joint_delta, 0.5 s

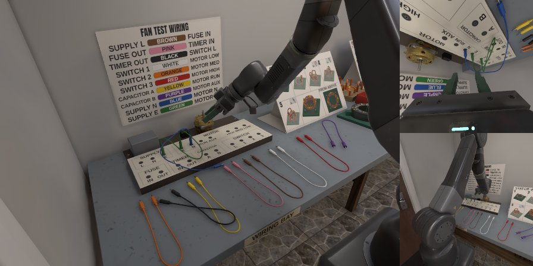R joints 6 46 94 -99 -39 57, 686 78 979, 49 57 -66, -76 65 -1, 41. Torso joints 480. Base. Camera 30 431 1335, 78 -38 -49, -48 -88 -9

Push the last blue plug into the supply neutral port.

R340443601839840399500 B500500500
